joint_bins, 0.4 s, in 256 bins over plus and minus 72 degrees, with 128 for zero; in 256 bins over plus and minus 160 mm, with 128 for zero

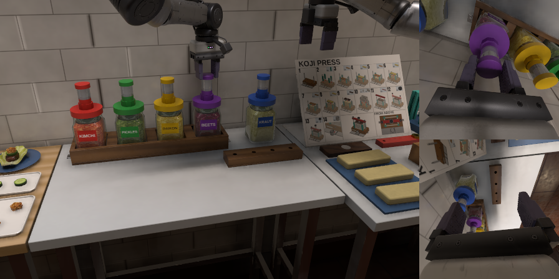R joints -27 -1 -38 137 -19 -115 -53, 160 -60 350, -1 1 -100, -98 17 1, 94. L joints 25 41 -66 108 39 -82 55, 353 194 244, 0 0 -100, 9 100 0, 42. Torso joints 699. Base. Camera -560 677 515, 79 -43 -44, -47 -88 0

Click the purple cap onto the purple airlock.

128 128 128 128 128 128 128 255 128 127 126 124 127 132 128 88 128 128 128 128
